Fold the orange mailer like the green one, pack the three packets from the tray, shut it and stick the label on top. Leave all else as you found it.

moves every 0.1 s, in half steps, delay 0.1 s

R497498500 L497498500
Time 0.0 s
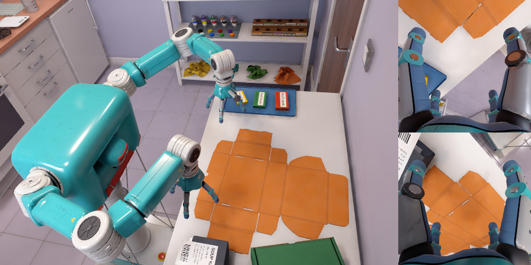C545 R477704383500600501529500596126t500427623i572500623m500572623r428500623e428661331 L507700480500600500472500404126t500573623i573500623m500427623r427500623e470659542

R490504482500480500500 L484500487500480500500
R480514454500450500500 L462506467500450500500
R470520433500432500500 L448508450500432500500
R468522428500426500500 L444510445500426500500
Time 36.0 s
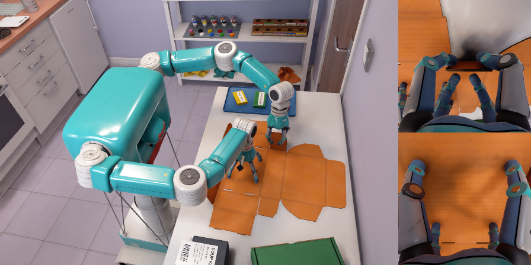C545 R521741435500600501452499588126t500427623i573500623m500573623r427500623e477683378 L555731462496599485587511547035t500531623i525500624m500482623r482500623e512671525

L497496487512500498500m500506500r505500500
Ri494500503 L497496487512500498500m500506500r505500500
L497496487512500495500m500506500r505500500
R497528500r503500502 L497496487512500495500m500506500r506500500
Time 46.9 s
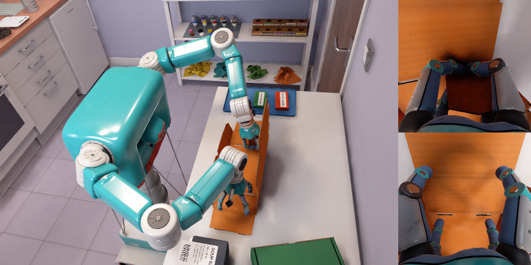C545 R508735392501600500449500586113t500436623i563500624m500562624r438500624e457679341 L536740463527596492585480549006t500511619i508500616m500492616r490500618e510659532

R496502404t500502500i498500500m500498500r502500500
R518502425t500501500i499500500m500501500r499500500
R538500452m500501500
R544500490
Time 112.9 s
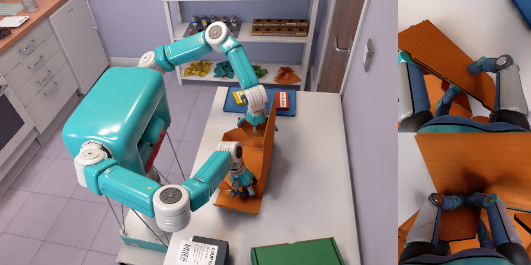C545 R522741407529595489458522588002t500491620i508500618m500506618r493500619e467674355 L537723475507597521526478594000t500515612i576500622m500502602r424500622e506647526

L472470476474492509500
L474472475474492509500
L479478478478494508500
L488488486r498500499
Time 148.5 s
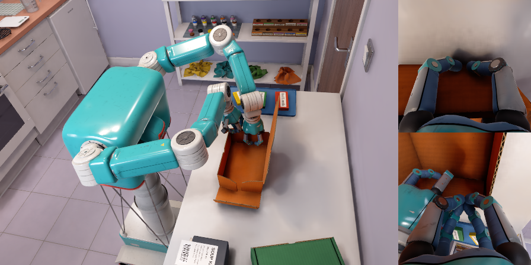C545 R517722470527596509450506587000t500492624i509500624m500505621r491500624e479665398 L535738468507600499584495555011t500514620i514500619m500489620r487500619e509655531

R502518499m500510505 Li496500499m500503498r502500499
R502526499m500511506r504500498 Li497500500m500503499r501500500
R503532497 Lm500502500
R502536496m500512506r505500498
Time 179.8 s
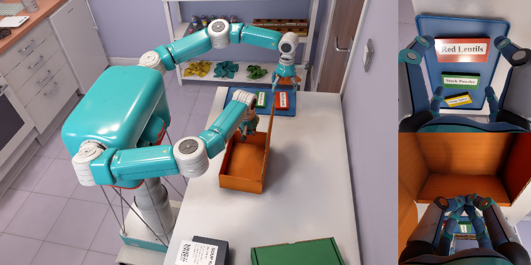C545 R529722466512596527450482585000t500493623i507500624m500506622r492500623e479671395 L574717529500600500559500420107t500560624i560500624m500439624r440500624e507661555

R496476495m500495498 L498556507
R482464476493500501500t500502498i496500497m500497498r504500498e496468477 L495564509e501520510
R462468448487502500500t500497499i502500499m500502499r499500499e492464450 L491554508
R455476433486502502500t500493500i507500500m500507500r494500500e490470441 L493542504
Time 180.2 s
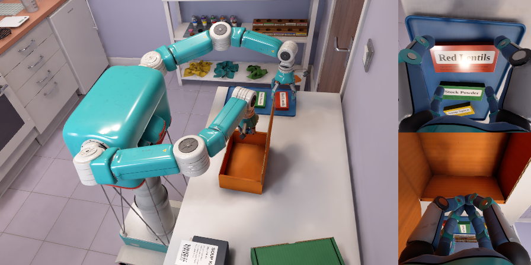C545 R526717460511597521450487586002t500492623i508500624m500507623r492500623e478666390 L574730531500600500559500420107t500560624i560500624m500439624r440500624e507665557

R458482434486500502500i506500500r495500500e487474441 L498532501
R460484434486500502500t500493500i508500500m500508500r493500500e485474445 L500524500
R457482429487500503500t500495500 L497518500
R457484424490500503500t500495500i506500500m500506500r494500500 L496520501
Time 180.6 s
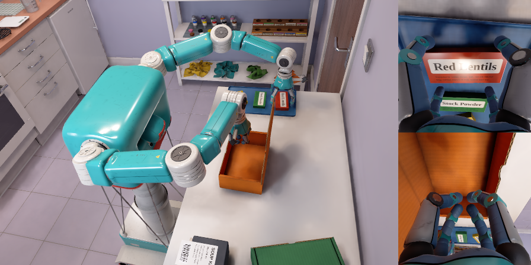C545 R517714445510599512451495587017t500485623i516500623m500515623r485500623e475660377 L574736531500600500559500420107t500560624i560500624m500439624r440500624e507668557

R460486418490500503500t500495500i505500500m500505500r495500500 L498518501
R463488409491500505500i504500500m500505501r495500501 L500510500
R463490403494500505500t500495500i505500500m500505500r495500500
R465492402497500505500m500505500r495500500e454490423
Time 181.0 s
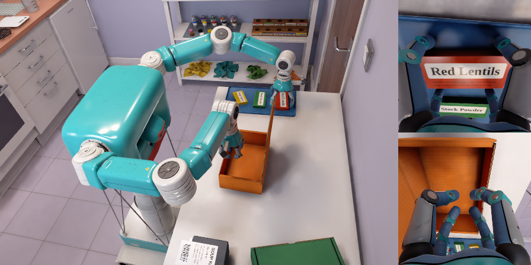C545 R509712428508600506451499587026t500480623i520500623m500520623r481500623e470658365 L574738531500600500559500420107t500560624i561500623m500439624r439500624e507669557

R465492405495500507500t500496501i504500500m500504500r495500500 Lm500500499r500500499
R463490403495500507500t500496500i504500500m500504500r496500500
R466490403495500507500t500496500i505500500m500505500r495500500
R465490402497500505500t500496500r496500500 Li499500500r501500500
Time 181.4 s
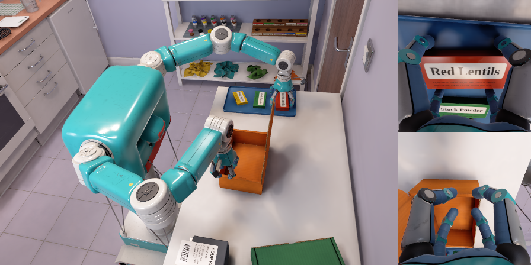C545 R502711407504600503451499587036t500475623i524500623m500524623r476500623e460657348 L574738531501600500559500420107t500560623i561500623m500440623r439500623e507669557

R466492406497500505500t500496500i504500500m500504500r496500500
R474494431495500504500
R485496460497500503500 Lt500501500
R494496484 Li499500500
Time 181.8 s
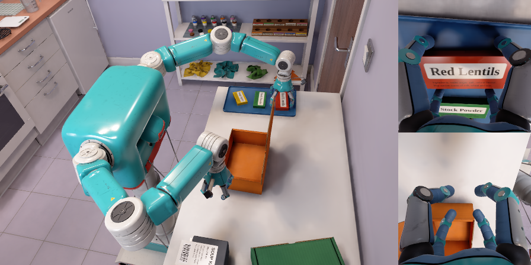C545 R495710389501600500451500587045t500471623i529500623m500529623r471500623e446657336 L574738531501600500559499420107t500560623i561500623m500439623r439500623e507669557

hold
Lt500501499m500500501r501500501
hold
hold
hold
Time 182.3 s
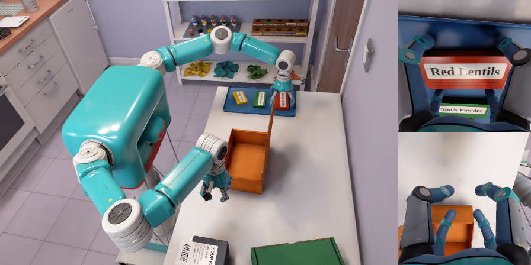C545 R495709388500600500451500587045t500471623i529500623m500529623r471500623e446657335 L574738531500600500559500420108t500561623i561500623m500439623r439500623e508669557

Li498500500
hold
Lt500499501
hold
R500498500 Li499500501
hold
L497502503
L497498503
L498496501m500500499r501500500
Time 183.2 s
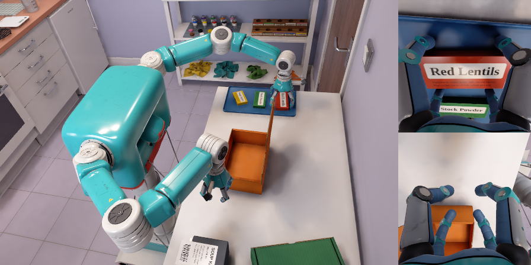C545 R495710388500600500451500587045t500471623i529500623m500529623r471500623e446657335 L574738531500600500559500419107t500560623i560500623m500439624r439500623e507669557

R498496501
Lt500496500i496500500m500503500r504500500
Lt500488500i489500500m500511500r511500500
Li489500500m500513500r511500500
L497498500i488500500m500512500r511500500
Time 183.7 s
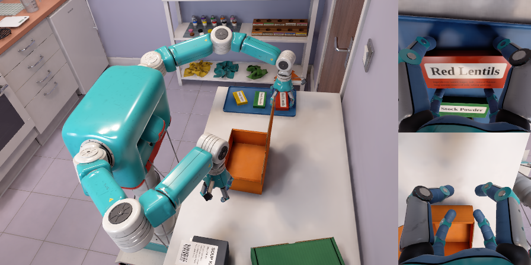C545 R495709388500600500451500587045t500471623i529500623m500529623r471500623e446657335 L574738531500600500559500420100t500556624i557500623m500442623r444500623e507669557

Lt500495500i488500500m500512500r511500500
Lt500499500m500505500r505500500
Lt500504500i497500500
Lt500500501i492500499m500509499r508500499
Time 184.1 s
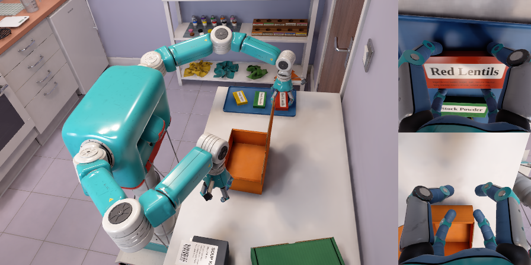C545 R495709388500600500451500587045t500471623i529500623m500529623r471500623e446657335 L574738531500600500559500420083t500550624i549500623m500453623r452500623e507669557

Lt500495500i486500499m500514499r514500499
Lt500494500i485500499m500514499
L498498501
hold
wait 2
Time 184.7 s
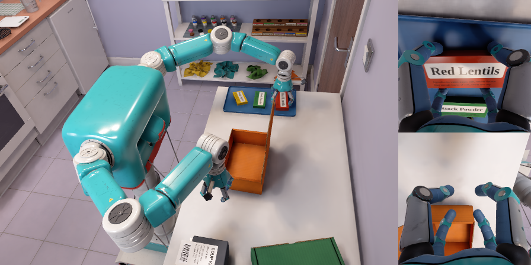C545 R495709388500600500451500587045t500471623i529500623m500529623r471500623e446657335 L574738531500600500559500420082t500550624i548500623m500455623r455500623e507669557

L498472501
L497444500
L496422493500496500500r510500499
L490420485500492500500
